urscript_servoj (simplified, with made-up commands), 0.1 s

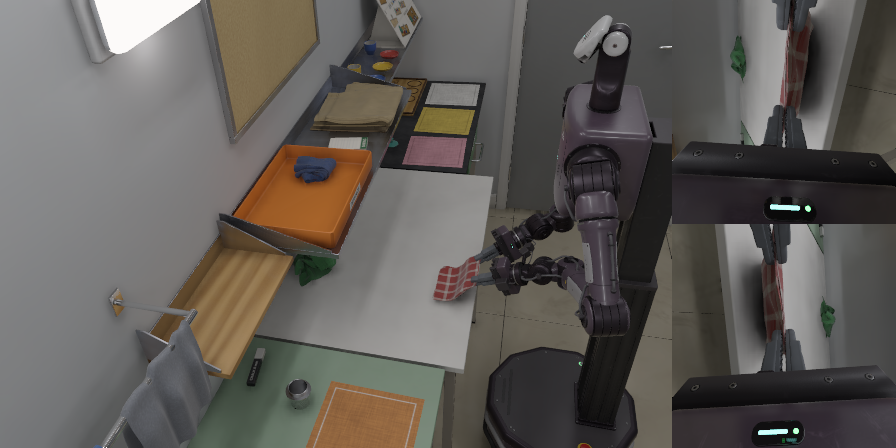R joints -22 31 -59 112 37 -10 -72, 324 -4 77, 81 40 -42, 46 0 89, 4. L joints -14 40 -73 114 62 -17 -69, 323 98 75, 88 -14 -46, -46 0 -89, 3. Torso joints 830. Base. Camera 258 1483 1324, 27 -76 -59, -96 -28 -8
right: servoj([-0.3858, 0.5467, -1.0371, 1.9486, 0.6404, -0.1659, -1.2561])
right: rq_move(246)
left: servoj([-0.2469, 0.6993, -1.2788, 1.9844, 1.0901, -0.2948, -1.2123])
left: rq_move(248)
set_torso([0.830])
set_base([0.000, 0.000, 0.0000])

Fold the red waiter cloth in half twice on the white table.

right: servoj([-0.3501, 0.5642, -0.9882, 2.0705, 0.5675, -0.3935, -1.2262])
right: rq_move(253)
left: servoj([-0.2097, 0.7379, -1.2230, 2.1273, 1.0264, -0.5122, -1.2527])
left: rq_move(255)
